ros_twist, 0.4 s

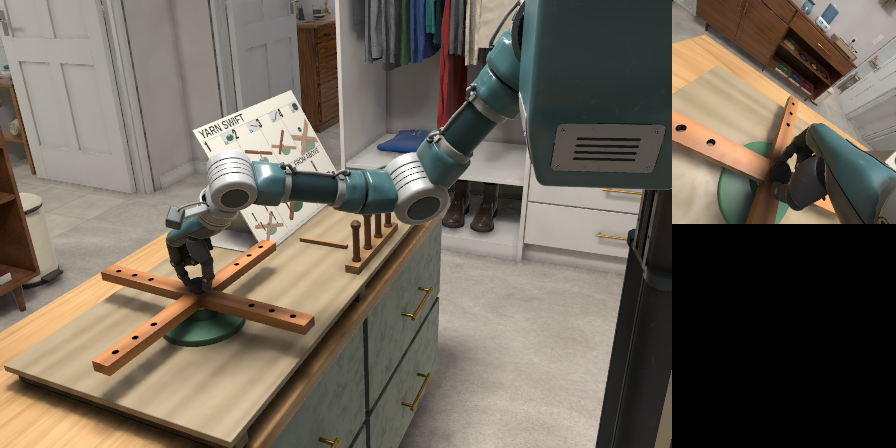R 620 -64 125, -1 -1 -100, 93 -37 -1, 17, tips 12 22 124, 16 64 125, 7 44 65, -10 41 57, -21 40 52. Base. Camera 169 756 619, 21 -89 -40, -98 -22 -4

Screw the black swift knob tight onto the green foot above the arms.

twist: {linear: {x: -0.001, y: -0.001, z: -0.001}, angular: {x: 0.00, y: 0.01, z: -0.58}}
gripper: {position: 0.002}
thumb: {thumb_x: 0.003, thumb_y: 0.005, thumb_z: -0.003}
index: {index_x: 0.000, index_y: -0.003, index_z: 0.000}
middle: {middle_x: 0.000, middle_y: 0.003, middle_z: -0.002}
ring: {ring_x: 0.000, ring_y: 0.003, ring_z: -0.002}
little: {little_x: -0.001, little_y: 0.002, little_z: -0.003}
cmd_vel: {linear: {x: 0.000, y: 0.000}, angular: {z: 0.000}}
